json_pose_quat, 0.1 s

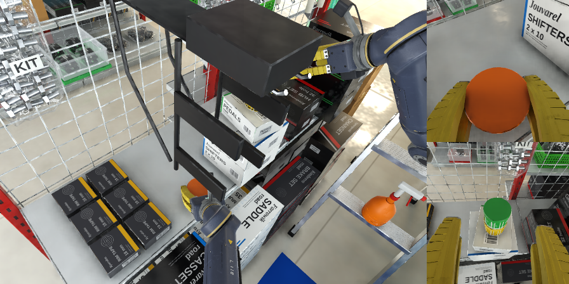R 634 -193 481, 79 3 -62, 4 -100 0, 95. L 680 46 37, 80 -22 -56, -27 -96 0, 67. Camera 280 334 836, 51 -42 -75, -55 -83 9
{"right": {"position": [0.634, -0.193, 0.481], "rotation": [0.007, -0.899, -0.017, -0.438], "gripper": 0.095}, "left": {"position": [0.680, 0.046, 0.037], "rotation": [0.063, 0.876, -0.118, 0.464], "gripper": 0.067}}

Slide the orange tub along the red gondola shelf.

{"left": {"position": [0.680, 0.046, 0.035], "rotation": [0.063, 0.876, -0.118, 0.463], "gripper": 0.092}}
